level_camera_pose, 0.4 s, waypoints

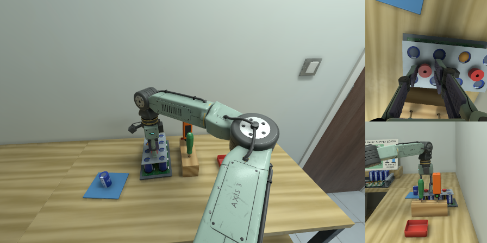R -125 450 494, 0 100 0, -23 0 97, 35. Base. Camera 552, 0 52 85, 100 0 0
R469613373500600500477500597035 B500500500

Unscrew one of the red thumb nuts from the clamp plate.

R469613373500600500527500596017
